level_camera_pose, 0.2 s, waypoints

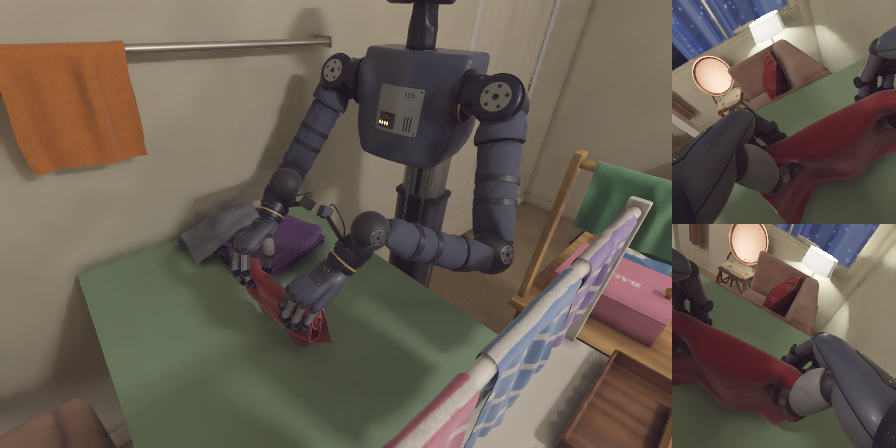R -158 514 591, 7 96 -27, -72 -14 -68, 15, tips 17 34 123, 21 64 125, 4 64 125, -13 60 122, -28 61 109. L -64 513 492, -26 96 9, 72 13 68, 15, tips 17 -33 124, 21 -63 126, 4 -63 125, -13 -59 123, -28 -59 109. Base. Camera 1441, 1 53 85, 100 -3 0
R461628398507596473428486432015t500500500i500500500m500500500r500500500l500500500 L484628373474596509572513568015t500500500i500500500m500500500r500500500l500500500 B500500500

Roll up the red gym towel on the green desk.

R461629398507596473428486432000t500509497i500494498m500497499r500499500 L484628373474596509572514568001t499488497i500508498m501503499r500502499
